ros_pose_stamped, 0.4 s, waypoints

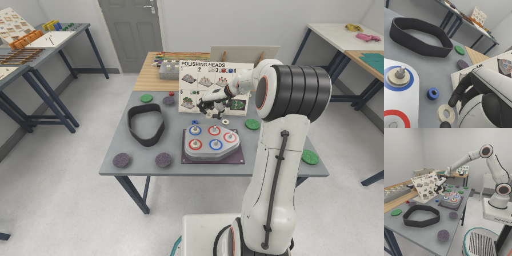R 678 37 70, 1 0 -100, 56 83 1, 19, tips 24 39 154, 24 95 156, 9 63 92, -14 59 83, -31 58 75. Base. Camera 21 154 713, 66 -2 -75, -3 -100 0
pose: {position: {x: 0.6784, y: 0.0375, z: 0.0704}, orientation: {x: 0.292, y: 0.956, z: 0.002, w: 0.004}}
gripper: {position: 0.0190}
thumb: {thumb_x: 0.0237, thumb_y: 0.0387, thumb_z: 0.1545}
index: {index_x: 0.0240, index_y: 0.0950, index_z: 0.1563}
middle: {middle_x: 0.0088, middle_y: 0.0631, middle_z: 0.0924}
ring: {ring_x: -0.0143, ring_y: 0.0592, ring_z: 0.0828}
little: {little_x: -0.0308, little_y: 0.0581, little_z: 0.0748}
base: {forward: 0.0000, left: 0.0000, turn_left: 0.000}

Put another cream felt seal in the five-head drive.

pose: {position: {x: 0.6076, y: 0.0329, z: 0.1185}, orientation: {x: 0.292, y: 0.956, z: 0.001, w: 0.000}}
gripper: {position: 0.0037}
thumb: {thumb_x: 0.0247, thumb_y: 0.0427, thumb_z: 0.1536}
index: {index_x: 0.0249, index_y: 0.0910, index_z: 0.1556}
middle: {middle_x: 0.0087, middle_y: 0.0630, middle_z: 0.0930}
ring: {ring_x: -0.0141, ring_y: 0.0600, ring_z: 0.0822}
little: {little_x: -0.0305, little_y: 0.0582, little_z: 0.0758}
base: {forward: -0.0001, left: 0.0000, turn_left: 0.000}
